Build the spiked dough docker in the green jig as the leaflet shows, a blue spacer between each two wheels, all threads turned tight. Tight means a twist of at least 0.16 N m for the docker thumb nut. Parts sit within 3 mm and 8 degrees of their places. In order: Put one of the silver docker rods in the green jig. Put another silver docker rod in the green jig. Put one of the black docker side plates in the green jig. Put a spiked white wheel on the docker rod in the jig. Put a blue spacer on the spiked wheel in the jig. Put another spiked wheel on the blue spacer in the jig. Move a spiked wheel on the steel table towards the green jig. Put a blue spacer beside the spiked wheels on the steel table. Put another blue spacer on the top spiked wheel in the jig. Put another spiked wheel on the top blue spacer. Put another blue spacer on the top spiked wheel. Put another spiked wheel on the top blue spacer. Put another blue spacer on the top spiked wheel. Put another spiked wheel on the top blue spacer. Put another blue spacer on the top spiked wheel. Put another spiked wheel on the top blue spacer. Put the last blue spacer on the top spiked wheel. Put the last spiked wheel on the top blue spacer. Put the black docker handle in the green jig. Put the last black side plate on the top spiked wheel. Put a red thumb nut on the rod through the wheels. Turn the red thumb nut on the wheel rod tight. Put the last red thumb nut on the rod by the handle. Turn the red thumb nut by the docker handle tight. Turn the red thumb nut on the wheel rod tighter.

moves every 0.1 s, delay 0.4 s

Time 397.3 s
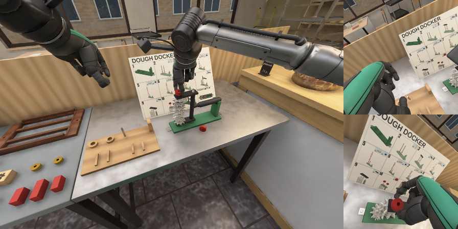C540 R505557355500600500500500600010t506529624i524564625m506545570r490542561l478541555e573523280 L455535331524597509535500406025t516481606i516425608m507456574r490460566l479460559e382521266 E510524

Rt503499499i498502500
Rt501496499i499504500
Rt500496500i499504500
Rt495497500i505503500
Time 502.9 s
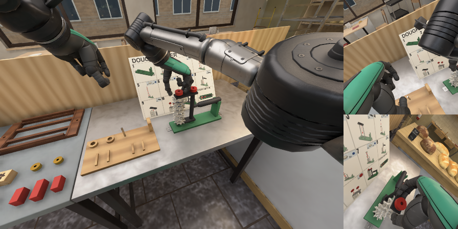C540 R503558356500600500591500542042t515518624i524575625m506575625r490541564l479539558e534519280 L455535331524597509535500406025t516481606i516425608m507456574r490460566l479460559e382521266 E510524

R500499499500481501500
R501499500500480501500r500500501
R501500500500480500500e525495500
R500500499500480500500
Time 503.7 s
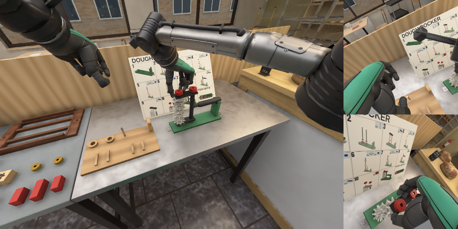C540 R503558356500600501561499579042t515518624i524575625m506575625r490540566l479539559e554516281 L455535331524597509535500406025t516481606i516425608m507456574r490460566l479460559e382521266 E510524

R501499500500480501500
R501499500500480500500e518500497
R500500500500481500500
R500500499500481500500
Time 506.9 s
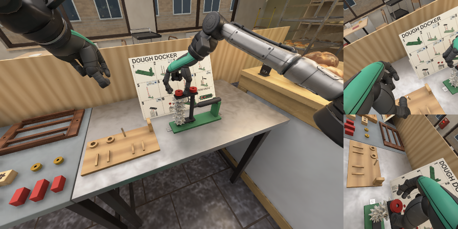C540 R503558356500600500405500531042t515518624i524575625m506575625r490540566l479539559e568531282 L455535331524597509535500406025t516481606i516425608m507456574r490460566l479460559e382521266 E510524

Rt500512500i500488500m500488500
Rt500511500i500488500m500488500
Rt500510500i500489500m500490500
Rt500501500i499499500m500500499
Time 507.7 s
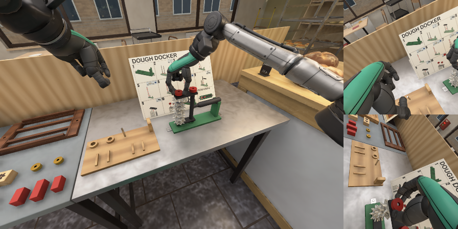C540 R504558356500600500405500531024t515525625i524564626m506563626r490540566l479539559e569531282 L455535331524597509535500406025t516481606i516425608m507456574r490460566l479460559e382521266 E510524

R500499499t503530489i497482494m499485494r500500497
Rr500500497l500500498
R500499500500501500500t504530489i497483495r500500497l500500498
R500499500500506500500e507496498
R500499499500513500500r500501497l500501498
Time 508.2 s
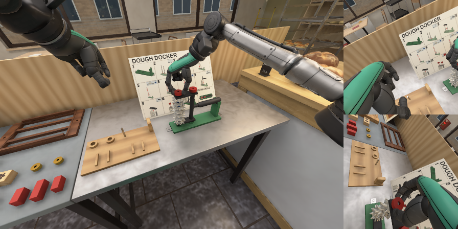C540 R504558356500600500405500531021t515528624i525565625m507564625r490540562l479539556e569531282 L455535331524597509535500406025t516481606i516425608m507456574r490460566l479460559e382521266 E510524

R501500499500516500500
R500500499500516500500
R500500500500516500500t507531488r499501499l500501499
R500500500500516500500
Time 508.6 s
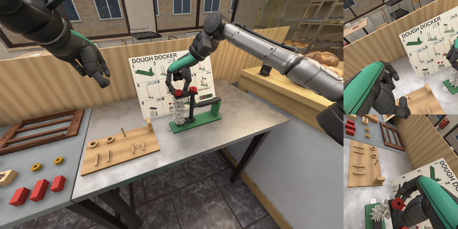C540 R504557355500600500407500537021t514528624i525564626m506564625r490540559l479540554e572530281 L455535331524597509535500407025t516481606i516425608m507456574r490460566l479460559e382521266 E510524

R500499500500517500500
R500499499500517499500t511531488r500501499l500501499
R500500499500516499500
R500500500500516500500e503490498
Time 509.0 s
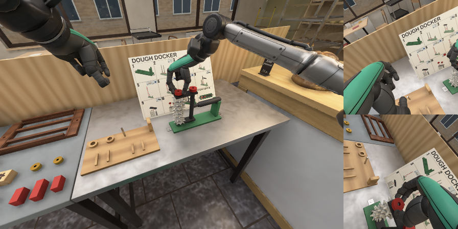C540 R504558355499600500418499558020t511528624i525563626m506563625r490542557l478541552e576529280 L455535331524597509535500406025t516481606i516425608m507456574r490460566l479460559e382521266 E510524

R500499500500517500500t513531488i496485494
R500499499500516500500
R500500499499512500500
R500499500499508500500t515531488i497484494r500501500
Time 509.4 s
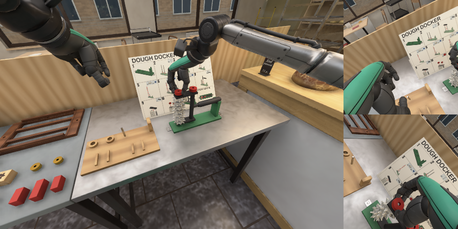C540 R504557355500600501434500575020t510529624i525563626m506563625r490542556l478542551e579526279 L455535331524597509535500406025t516481606i516425608m507456574r490460566l479460559e382521266 E510524

R500499500500507499500
R500500500500500500500
Rt517531488
hold
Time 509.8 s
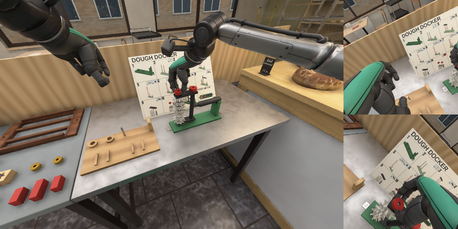C540 R504557355500600500450500586020t509529623i524563625m506563625r490543556l478542551e578523278 L455535331524597509535500407025t516481606i516425608m507456574r490460566l479460559e382521266 E510524

hold
hold
Rt517531487i496483494
Rt515530488i496484494
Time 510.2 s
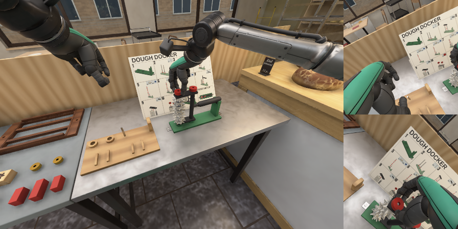C540 R504557355500600500450500587020t511528624i525563625m506562625r490543556l478542551e578524278 L455535331524597509535500406025t516481606i516425608m507456574r490460566l479460559e382521266 E510524

Rt508515496i498492497m500494497
Rt499500500i500499500m500501500
Rt499499500i500501500
Rt500499500i500502500m500501500
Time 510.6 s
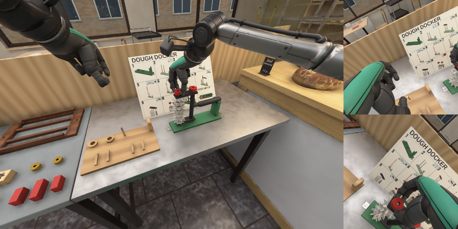C540 R504557355500600500450500587020t512528624i525564625m506562625r490543556l478542551e578524278 L455535331524597509535500406025t516481606i516425608m507456574r490460566l479460559e382521266 E510524

Rt501499500i500502500m500502500
R500499499t501497500i500503500m500503500
Rt504492500i499508500m500509500r500500503l500500502
Rt505490500i499510500m500511500r500498506l501498505
Rt504494500i499507500m500508500r500499504l501496505
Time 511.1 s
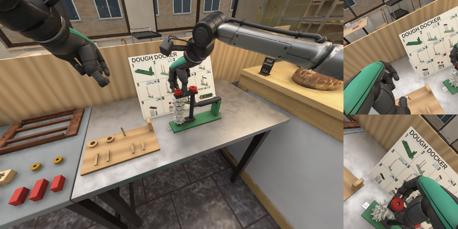C540 R504557355500600500450500587024t509526624i525566625m506564625r490543556l478542551e578523278 L455535331524597509535500407025t516481606i516425608m507456574r490460566l479460559e382521266 E510524

Rr500498505l501498505
Rr500498503l500500503
Rt500501500r500498503l500500503
R500493500r500500502
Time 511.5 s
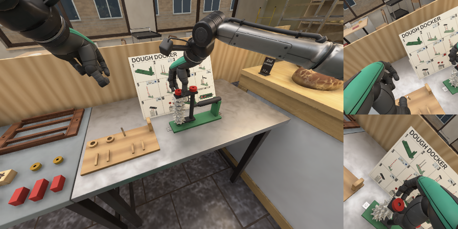C540 R504557355500600500451500587042t514517624i524575626m506574625r490542560l478541554e579523278 L455535331524597509535500407025t516481606i516425608m507456574r490460566l479460559e382521266 E510524

R500483500r500500502
R501470497
R503461492r500500501
R506454488e501477494
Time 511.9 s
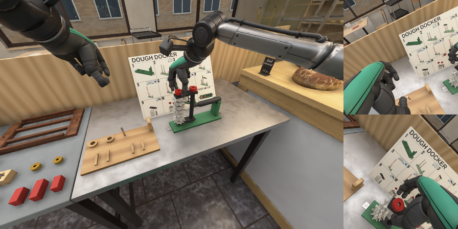C540 R504557355500600500451500587044t515517624i524576626m506576625r490540564l478539559e578523278 L455535331524597509535500407025t516481606i516425608m507456574r490460566l479460559e382521266 E510524

R508451486
R507454486
R506462488
R504475492
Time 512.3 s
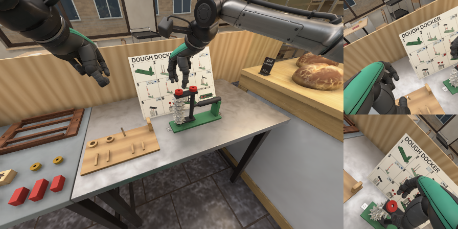C540 R505544353499600500451500587044t515517624i524576626m506576625r490540566l478539559e578516277 L455535331524597509535500406025t516481606i516425608m507456574r490460566l479460559e382521266 E510524

hold
hold
hold
R500499500
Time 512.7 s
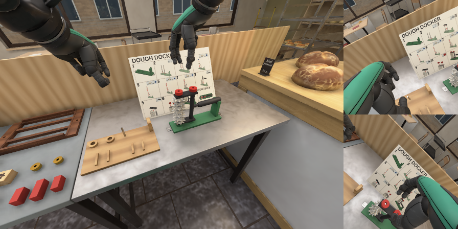C540 R508526348499600500451499587044t515517624i524576626m506576625r490540566l478539559e578510274 L455535331524597509535500406025t516481606i516425608m507456574r490460566l479460559e382521266 E510524

hold
hold
hold
hold
hold
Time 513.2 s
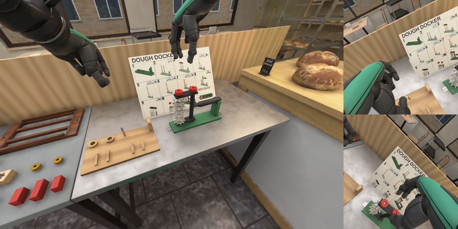C540 R508525347500600500451500587044t515517624i524576626m506576625r490540566l478539559e578510274 L455535331524597509535500407025t516481606i516425608m507456574r490460566l479460559e382521266 E510524

hold
hold
hold
hold
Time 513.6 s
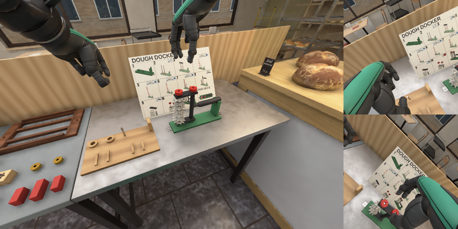C540 R508525347500600500451500587044t515517624i524576626m506576625r490540566l478539559e578510274 L455535331524597509535500407025t516481606i516425608m507456574r490460566l479460559e382521266 E510524

hold
hold
hold
hold
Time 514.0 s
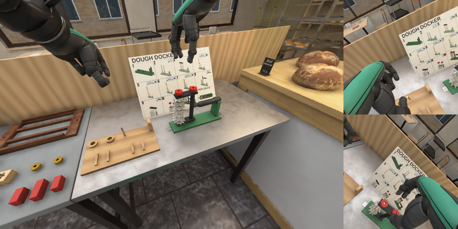C540 R508525347500600500451500587044t515517624i524576626m506576625r490540566l478539559e578510274 L455535331524597509535500406025t516481606i516425608m507456574r490460566l479460559e382521266 E510524

done
